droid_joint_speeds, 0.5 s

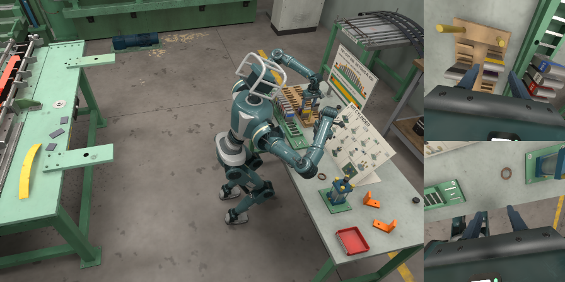R joints 154 73 -115 120 -55 113 -130, 291 -321 1091, -1 0 -100, 0 -100 0, 54. L joints 120 26 -111 94 -63 82 -29, 460 94 979, 0 0 -100, -100 1 0, 64. Torso joints 306. Base. Camera -487 -1217 2229, 14 67 -73, 98 -22 -1

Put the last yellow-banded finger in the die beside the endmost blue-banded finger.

[0.00, 0.00, 0.00, 0.00, 0.00, 0.00, 0.00, 0.51, -0.06, 0.00, -0.03, 0.04, -0.06, -0.07, 0.04, 0.42, 0.000, 0.000, 0.000, 0.000]
